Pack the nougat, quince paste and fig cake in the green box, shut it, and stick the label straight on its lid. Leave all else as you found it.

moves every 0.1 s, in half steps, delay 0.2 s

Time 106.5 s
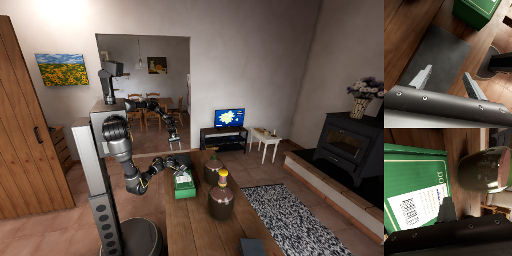C522 R494709509564575519571433522000e417671441 L461696591519592465412500452075e403591632

R498516499
R498508499
R498496499
R494484498
R482478497
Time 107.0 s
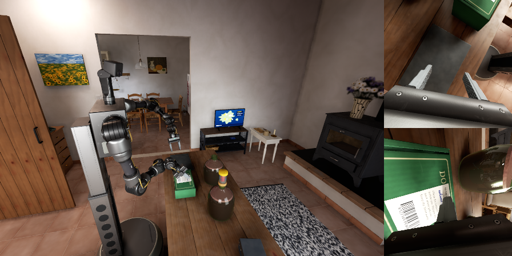C522 R494711509564574519571433522000e416672440 L461696591520592465412500452075e403591632

R466480494
R457492491
R459502492
R472512496
R486520498
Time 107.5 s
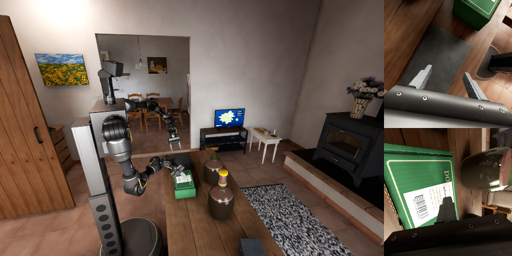C522 R486708507564575520571433522000e413672439 L461696591519592465412500452075e403591632

R498522499
R501522498
hold
hold
R498496499
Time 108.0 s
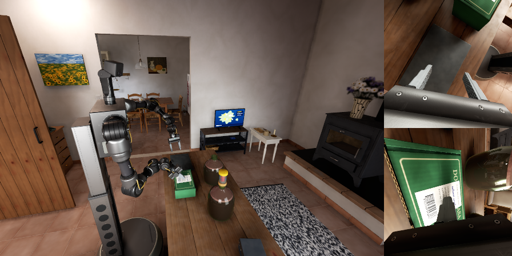C522 R485711507564574520571433522000e411672438 L461696591520592465412500452075e403591632

R496484499
R484478497
R466480494
R456492493
R459502492
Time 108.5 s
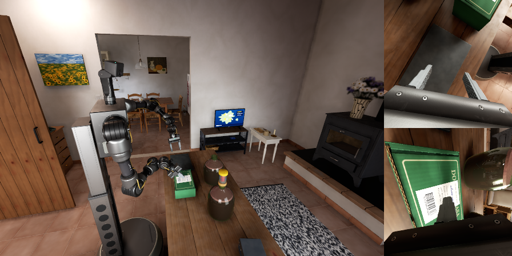C522 R482708507564575520571433522000e410672438 L461697591519592465412500452075e403591632

R475512494
R486520498e496500486
R498522499
R501520498
R500512500
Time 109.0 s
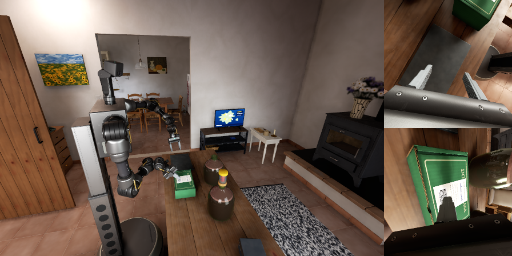C522 R476711506564575519571433522000e406672436 L461696591519592465412500452075e403591632

hold
hold
hold
R499492498
R502472494499500502540
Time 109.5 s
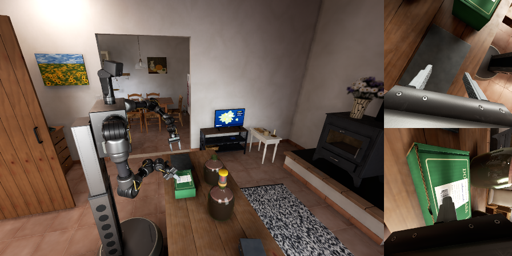C522 R475711506564574519571433522000e406672436 L461697591520592465412500452075e403591632

R514452475500500500540e481500507
R524444449500500500540e457500504
R532444420500500500540e451500496
R540444410500500500540e465500492
R541450410e482498490
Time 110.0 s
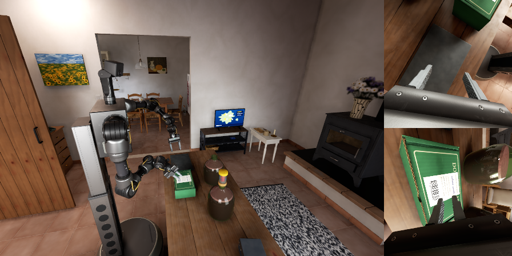C522 R480700496564575520571433522035e400673436 L461697591519591465412500452075e403591632

R536456421e490498497
R526468441e491500508
R518478461e497500510
R510488482
hold
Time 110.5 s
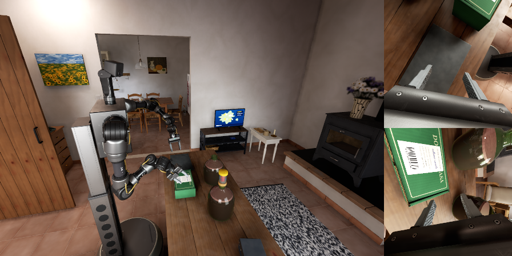C522 R488691478563575520571433522060e397672436 L461697591519592465412500452075e403591632

hold
hold
hold
hold
hold
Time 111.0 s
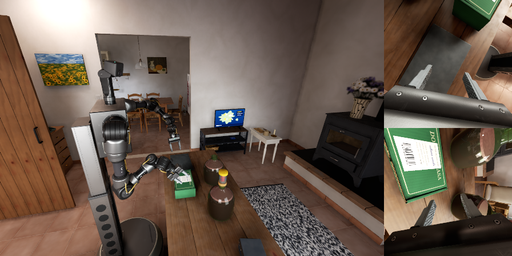C522 R488690478564575520571433522060e397672436 L461696591519592465412500452075e403591632

hold
hold
hold
hold
hold
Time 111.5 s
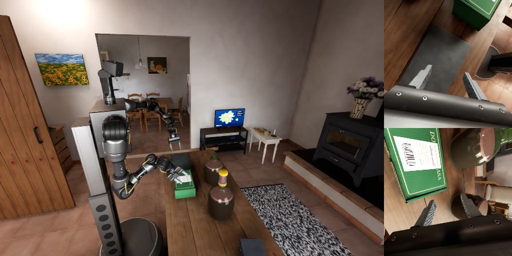C522 R488690478564575520571433522060e397672436 L461697591519592465412500452075e403591632

done
